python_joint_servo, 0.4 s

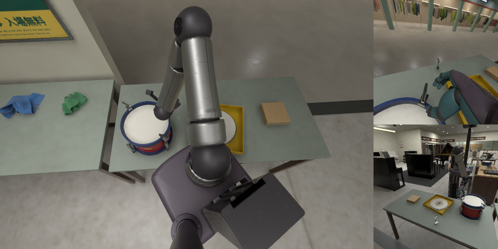R joints 24 60 26 124 43 -60 20, 493 -68 245, 45 13 -88, 30 -95 1, 50, tips 15 14 124, 23 79 125, 6 80 125, -10 41 66, -22 39 60. Torso joints 875. Base. Head -33 63. Camera -5 119 1020, 37 -24 -89, -54 -84 0
arm.servo_j([0.420, 1.050, 0.451, 2.167, 0.757, -1.055, 0.349])
arm.gripper.move(0.050)
arm.move_thumb(0.015, 0.014, 0.124)
arm.move_index(0.023, 0.079, 0.125)
arm.move_middle(0.006, 0.080, 0.125)
arm.move_ring(-0.010, 0.041, 0.066)
arm.move_little(-0.022, 0.039, 0.060)
torso.move(0.875)
base.move(0.000, 0.000, 0.000)
head.move(-0.572, 1.107)

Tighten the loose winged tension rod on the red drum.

arm.servo_j([0.310, 0.889, 0.346, 2.011, 1.046, -0.694, -0.424])
arm.move_thumb(0.015, 0.013, 0.124)
arm.move_ring(-0.010, 0.040, 0.065)
arm.move_little(-0.021, 0.039, 0.060)
base.move(0.000, 0.000, -0.001)
